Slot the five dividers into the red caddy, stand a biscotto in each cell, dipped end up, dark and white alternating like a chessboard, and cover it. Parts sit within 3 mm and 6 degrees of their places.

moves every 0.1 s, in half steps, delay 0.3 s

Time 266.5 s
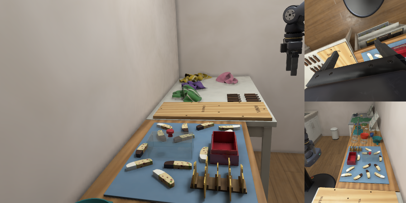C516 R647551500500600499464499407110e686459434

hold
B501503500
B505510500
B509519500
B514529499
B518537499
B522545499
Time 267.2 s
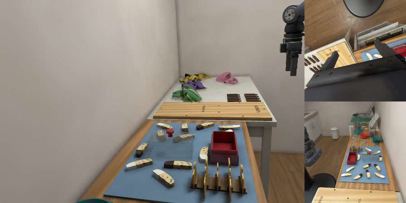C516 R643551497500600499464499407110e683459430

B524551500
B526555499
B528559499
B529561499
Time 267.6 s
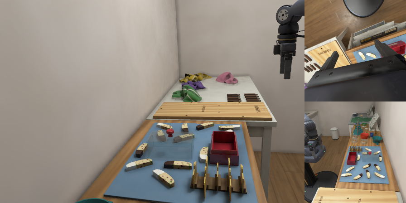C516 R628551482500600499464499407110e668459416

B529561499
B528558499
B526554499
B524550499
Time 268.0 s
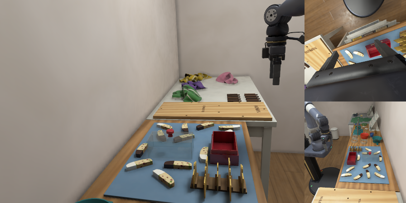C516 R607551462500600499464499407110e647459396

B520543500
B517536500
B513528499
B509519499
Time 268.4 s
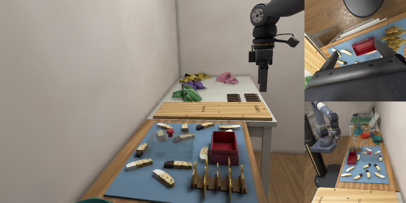C516 R590551445500600499464500407110e629459379

B504509500
hold
hold
hold
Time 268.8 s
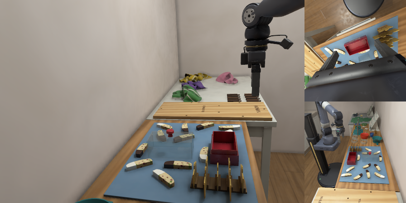C516 R583551439500600500463500407110e622459372

hold
R492508494500508500500
R485518487500520500500
R474532475500534500500
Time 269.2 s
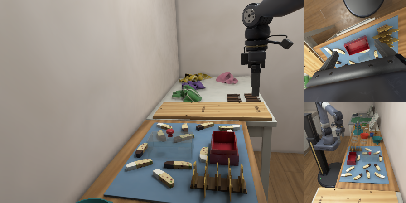C516 R583551439500600499463499407110e623459372

R463546465500548500485
R451560454500564500500
R442570443500576502460
R439574440500580502466
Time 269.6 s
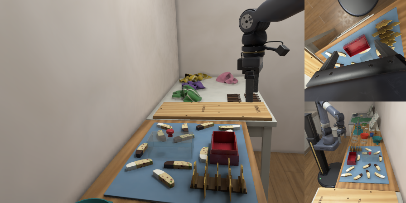C516 R578558434500600499442500419107e621459373

R441576439500582502460
R439576440500582502460
R441574439500580502460
R449564446498570502460
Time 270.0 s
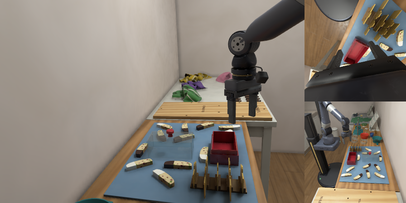C516 R565574421501600500407501464071e613461377

R461550455498558502465
R473536469500542502500
R483522481500524502500
R492510492498512502500
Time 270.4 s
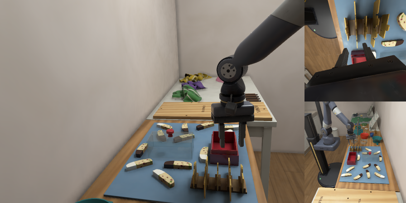C516 R554588410501600500401501516035e600464381

hold
R502500500500500500500
R502500500
R500500500500500500500
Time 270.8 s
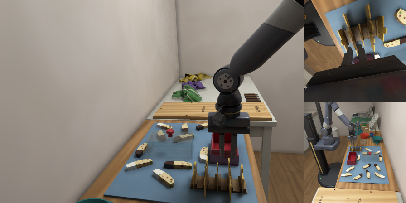C516 R552591407500600500404500528018e597466381

hold
R502504502
R506510501
R508518500
R508524500
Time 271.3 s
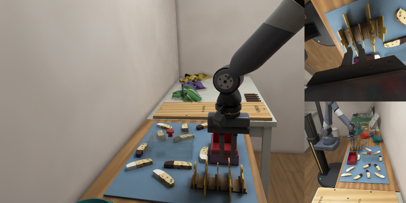C516 R552592407500600500404500528018e597466382

R506528501
R502530500
R500524500
R500514500
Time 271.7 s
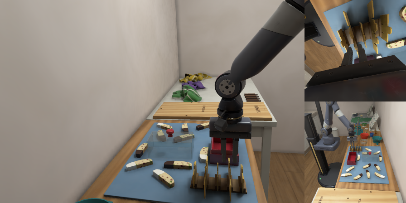C516 R553597407500600500404500528018e594467384

R502508500
hold
hold
R500498502500500500482
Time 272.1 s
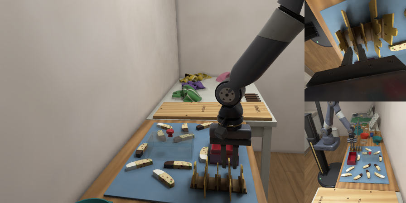C516 R553600407500600500404500528018e591469385

hold
hold
hold
hold
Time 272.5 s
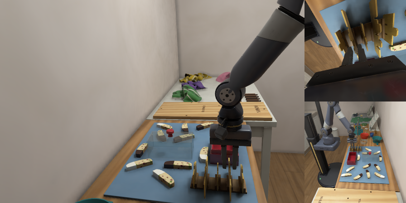C516 R553601407500600500404500528008e591469385

hold
R502494500
R502486500
R502470500
R500454502
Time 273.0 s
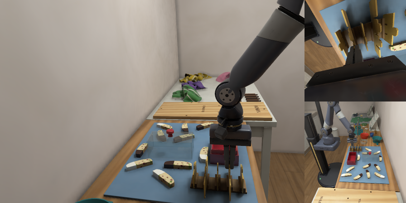C516 R553601407500600500404500528002e591469385

R504440507
R506434517
R512440536
R519452555
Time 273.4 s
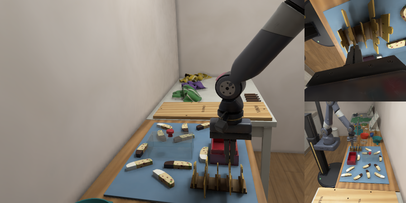C516 R553593408500600500404500528002e598465381

R524470579
R528486596500500498500
R530496604
R531498602
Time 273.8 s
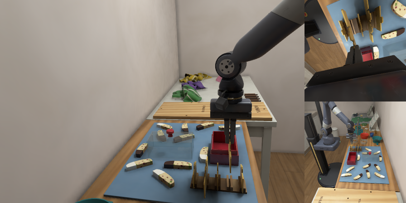C516 R556581417499600500404500528002e605463382

R530504596
R527508590
R523512575
R519512557
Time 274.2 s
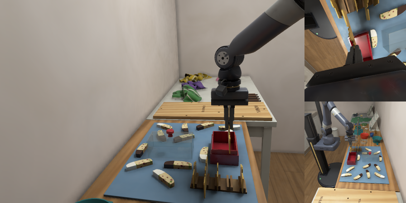C516 R562580436500600499404500528002e604465389

R510510535
R506508519
R504504507
hold
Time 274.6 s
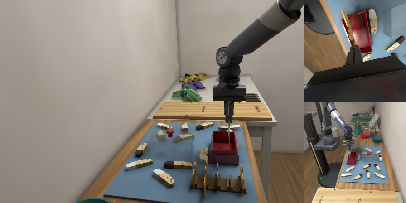C516 R567582454500600499404501528002e603470400

R500500498
hold
hold
R500502500
R498506500
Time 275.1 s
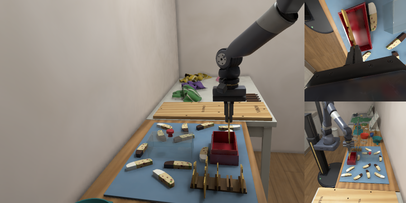C516 R567583455500600500404500528002e603470401

R496514499500498500500
R496518499
R498522498
R500524500502500502500
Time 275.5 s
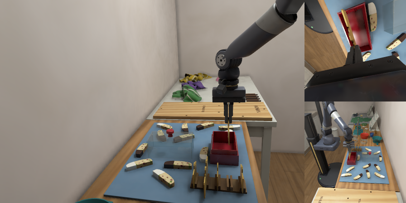C516 R567585455500600499404501527002e602471402

R500526500
R502530500500500500500
R502534500
R500534500
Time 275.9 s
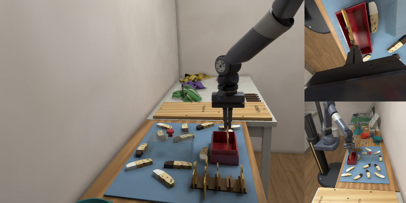C516 R566590455500600500404500527002e601472404

R500532498
R502526498
R502518500
R500512500
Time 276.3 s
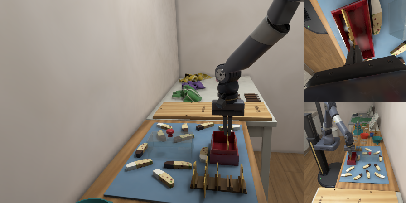C516 R566598455500600500404500527002e598476408

hold
hold
R502502500500500500516
hold
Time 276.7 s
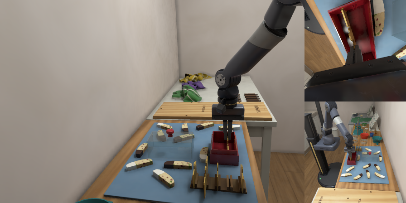C516 R566601455500600500404500527002e597477410

R500500500
hold
hold
hold
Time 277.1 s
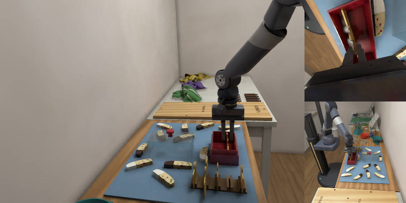C516 R566601455500600500404500527018e596477410

hold
hold
R502498500
hold
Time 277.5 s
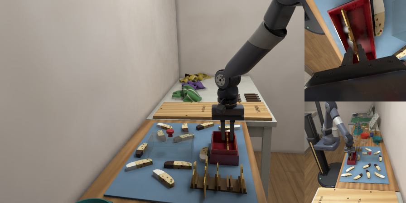C516 R566601455500600500404500527018e596477410

hold
R502498498
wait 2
R502492500
R500484498
R496472493
R488464482
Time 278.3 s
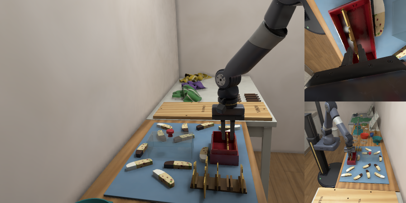C516 R566600455500600500404500527018e597477410

R478462464
R465466446
R456478430
R447490418
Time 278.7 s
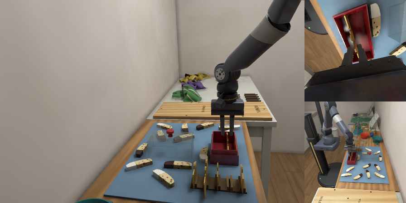C516 R564593451500600500404500527018e598473404

R441496413500500502500
R441498411
R446500416
R447502420
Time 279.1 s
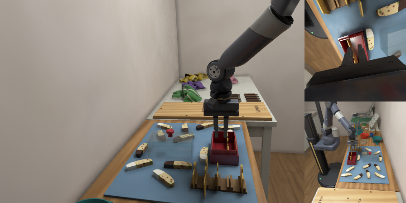C516 R552590434500600501404500527018e595470394

R454504432
R463506447
R478504466
R487502480498502502500
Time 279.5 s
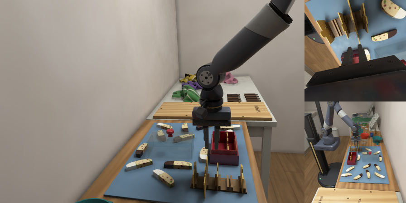C516 R542590418500600501404500527018e591470388

R496502491
hold
hold
hold
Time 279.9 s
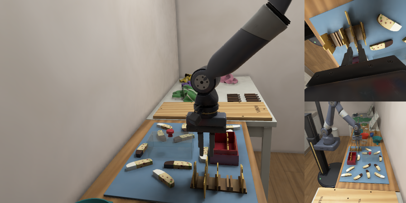C516 R537592412500600501404499528018e588470385

R500498500
hold
R500504502
R500510502500498498500
R500518502
R500524500
R502528500
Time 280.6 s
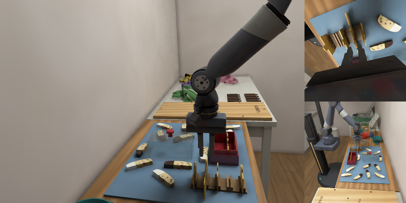C516 R537592412500600500404500528018e587471385

R500526500
R500520502
R500514502
R502506500
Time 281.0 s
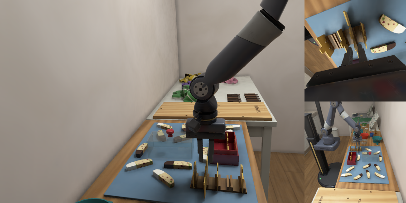C516 R537598412500600500404500527018e583473387

hold
hold
R502500500500500500482
hold
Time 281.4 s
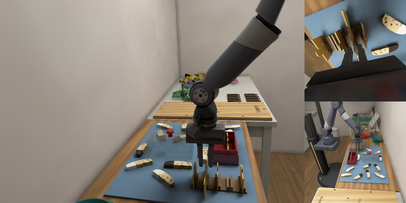C516 R537600412500600500404500527018e582474388

hold
hold
hold
hold
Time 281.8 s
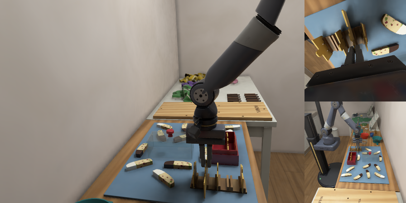C516 R537601412500600500404500527003e582474388

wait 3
R500492502
R500484502
R502470500
R502454500
R506438507
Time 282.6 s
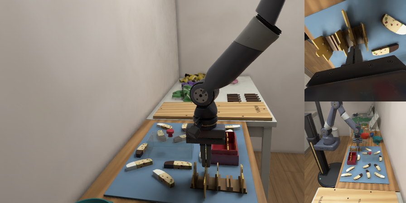C516 R537600412500600500404500527002e583474388

R510432518
R521438536
R531454555
R540472575
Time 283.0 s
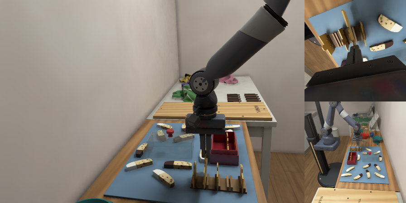C516 R537591412500600500404500527002e588470385

R546486588
R548496594
R550498595
R547502592500502500500
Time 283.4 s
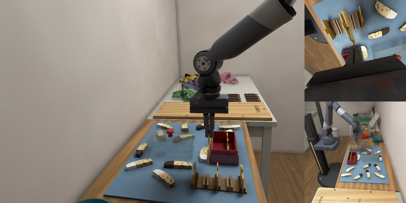C516 R543580424500600500404500527002e596467387

R544508584
R536512568
R528514553
R518512533502500500500
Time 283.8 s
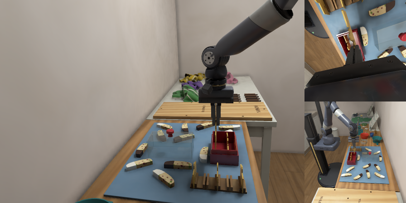C516 R554580447500600499404500528002e599470398

R510508518
R504504507
hold
hold
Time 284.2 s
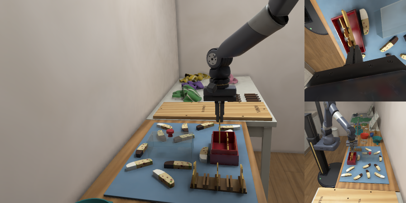C516 R560583456500600499404500528002e599472403

R502498498
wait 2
R500502498
R500508498
R502514498
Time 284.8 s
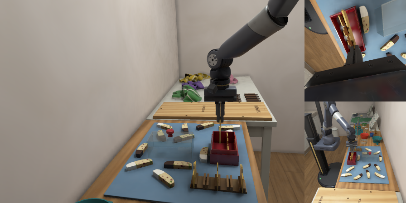C516 R560584457500600500404500528002e599473403

R501518496502498500500
R500522498
R500524498
R502526500
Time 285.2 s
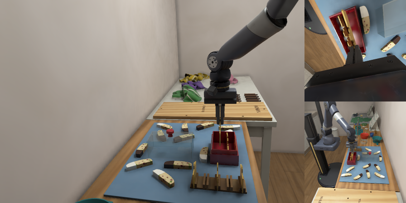C516 R560586457500600500404500527002e598473404

R502530500
R500532500
R500532498
R502530500
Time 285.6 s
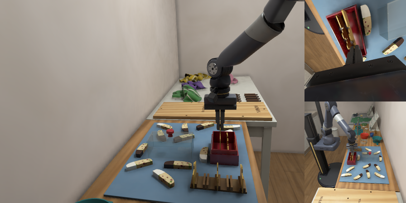C516 R560592457500600500404500527002e597475406

R502526500
R502518500
R500510498
hold
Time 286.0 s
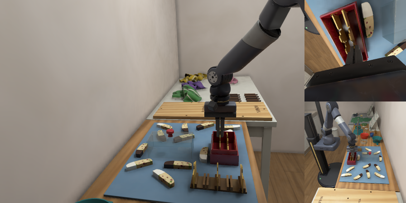C516 R560599457500600500404500527002e594479410

R502502500
hold
hold
R500500500500500500500
hold
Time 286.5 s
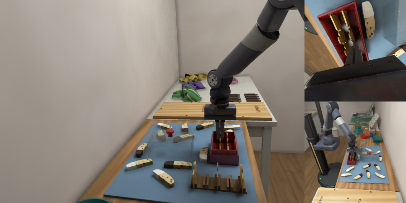C516 R560601457500600500404500527002e593479411

hold
hold
R502500500500500500516
hold
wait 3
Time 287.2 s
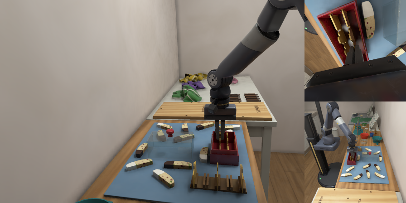C516 R560601457500600500404500527009e593479411

hold
R502494500
R502484498
R499472494
R496464484
R491462469
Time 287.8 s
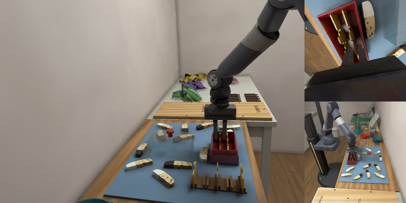C516 R560600457500600500404500527018e594479410

R487464454
R481472435
R476482419
R474490414
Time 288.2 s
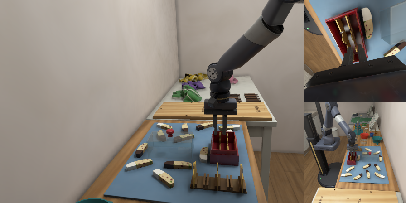C516 R559594453500600500404500527018e595475406

R474496412
R473500410500502502500
R473500408
R474500414
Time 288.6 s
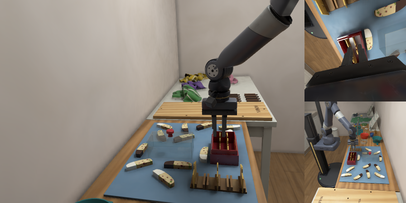C516 R554589437501600500404500527018e596470395

R476502421
R481504433
R484506446
R490506463
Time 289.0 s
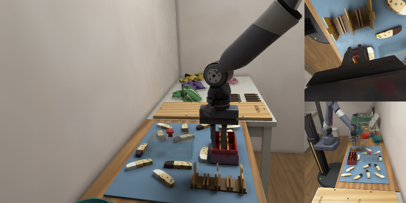C516 R547589415500600501404500528018e594467384

R495504479
hold
hold
hold
